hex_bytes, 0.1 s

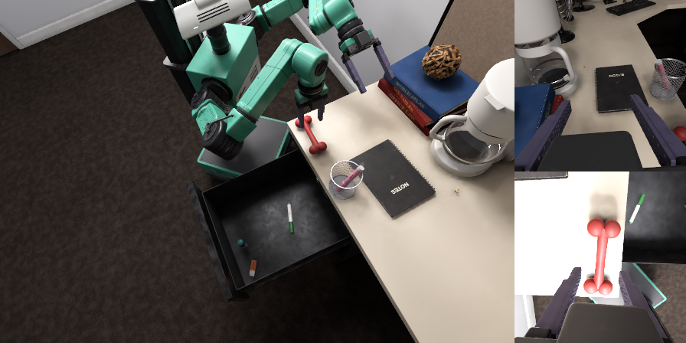R 59 728 511, 2 100 -2, -94 1 -34, 50. L 241 642 560, 39 46 -80, -90 0 -44, 80. Camera 1184, -14 89 43, 99 15 0

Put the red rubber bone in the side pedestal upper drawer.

8027FE8588008008005FC800800800800800800000
